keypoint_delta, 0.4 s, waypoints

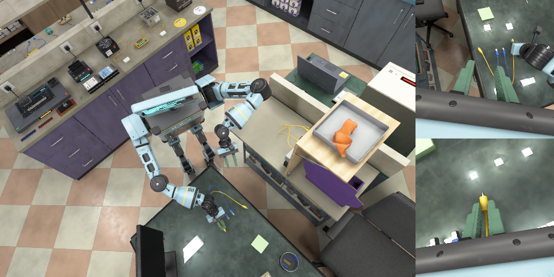R -145 1651 228, 34 74 -57, -86 0 -51, 11. L -58 1352 520, 20 73 -65, -96 0 -28, 34. Base. Camera 1677, -13 88 45, 99 14 0

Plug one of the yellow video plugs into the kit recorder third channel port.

R498508500520501511480501488 L501501500499499501499499500 B500500500
